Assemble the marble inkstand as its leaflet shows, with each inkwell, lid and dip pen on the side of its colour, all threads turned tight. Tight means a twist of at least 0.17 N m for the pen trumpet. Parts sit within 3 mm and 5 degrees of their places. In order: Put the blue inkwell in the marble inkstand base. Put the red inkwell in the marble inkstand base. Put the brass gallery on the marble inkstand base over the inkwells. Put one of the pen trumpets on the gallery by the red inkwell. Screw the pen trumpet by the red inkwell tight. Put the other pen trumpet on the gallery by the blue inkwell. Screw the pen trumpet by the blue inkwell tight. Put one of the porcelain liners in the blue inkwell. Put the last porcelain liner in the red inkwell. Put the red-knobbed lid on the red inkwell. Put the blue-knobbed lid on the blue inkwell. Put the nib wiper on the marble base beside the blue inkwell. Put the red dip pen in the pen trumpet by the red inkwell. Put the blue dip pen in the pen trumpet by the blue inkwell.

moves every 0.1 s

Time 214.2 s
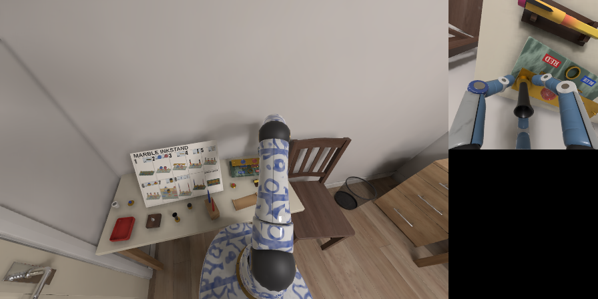C544 R563676405498600500400498495035t500475647i522513646m478513647e541574338

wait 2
R499501499
R499502498
hold
R500501499
hold
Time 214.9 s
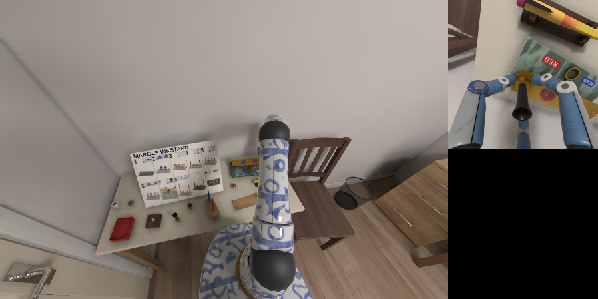C544 R563677405498600500400498495035t500475647i522513646m478513647e541574338

hold
hold
R500501501
R500502501499500500500
R500502500
Rm499500500
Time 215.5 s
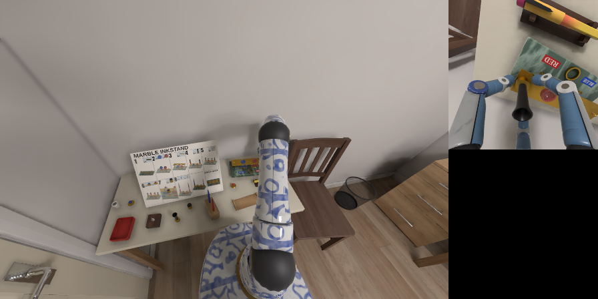C544 R563677405498600499400498495035t500475647i522513646m478513646e541575338

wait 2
Rt500505500i496498500m503498500
hold
Rt500505500i496498500
Rt500505500i496498500m504498500
Rt500500499i496498501
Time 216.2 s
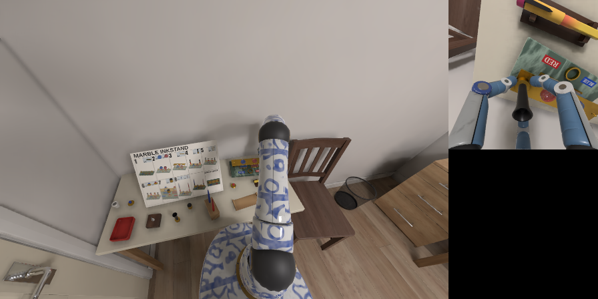C544 R563677405498600499400498495027t500479647i518511646m481511646e541575338

Rt500499500i497498501m503498501
Ri496497500m503498500
Ri495497500m504498500
Ri499499500m505497500
hold
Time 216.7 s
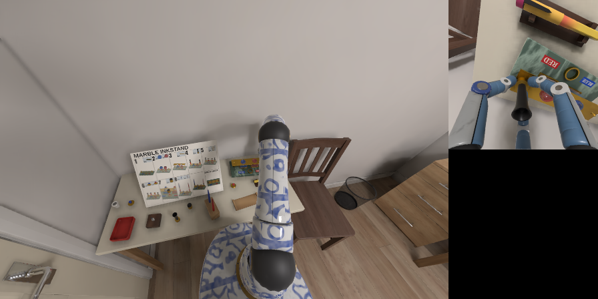C544 R563677405498600499400498495022t500478647i515509647m486508647e541575338

Rt500508497i491495495m508495496
Rt500515493i481490489m516491489
Rt500521490i474486483m522487484
hold
R501501500500504500500t500518491i477485485
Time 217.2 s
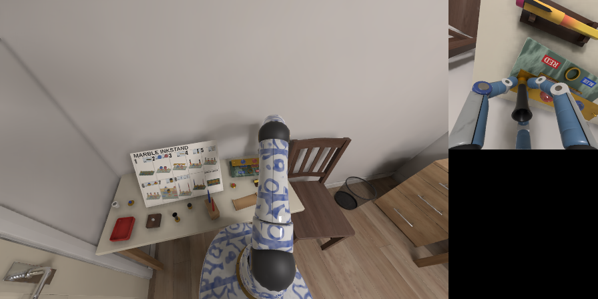C544 R563677405498600499400498495017t500481646i513509646m488508646e541575338

R501501500500513500500t500518491i478485485
R500501500500519499500
R500501500500521499500
R501501499500517500500
R501501499i475489485m518484486
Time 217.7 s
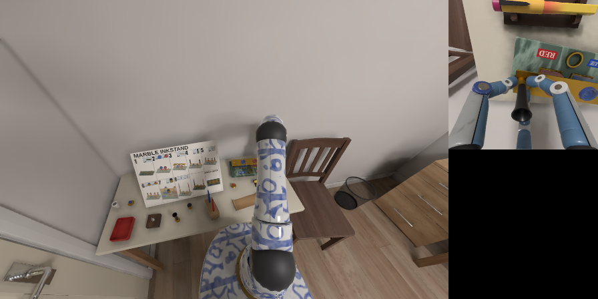C544 R563677405498600500403498525017t500481646i515506646m490510645e539575339

hold
R500501499500501500500i475491485m516482487
hold
hold
R500501499500508500500
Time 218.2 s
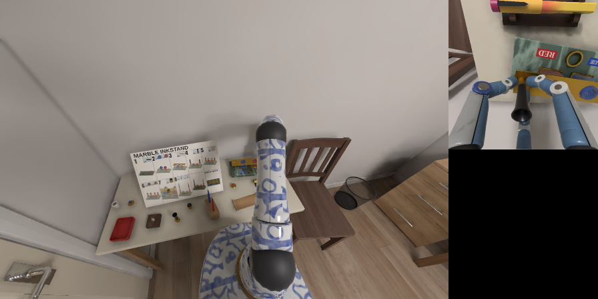C544 R563677405498600500404498527017t500481646i515506646m490510645e539575339

R500501499500514500500i474492485m516481486e493503502
R500501499500512500500
Ri473494485m515479486
hold
R500501499m513478486
hold
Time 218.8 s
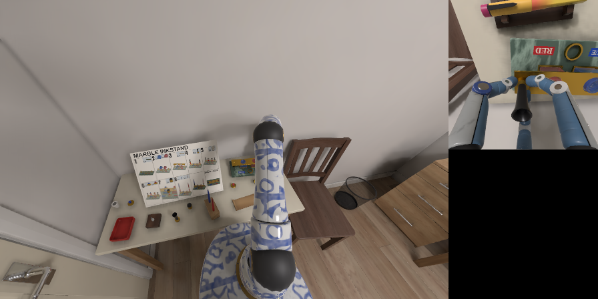C544 R563677405498600500408498538018t500480646i515505646m491511645e537575339

R500501499499505500500t501519490i472496485m513477486
R500501499499508500500
R500501499500507500500t501519490m512476486
hold
Rt501520490i471497485m511475486
hold
Rt501515493i478495489m511481490
Rt500505498i492499497m504494497
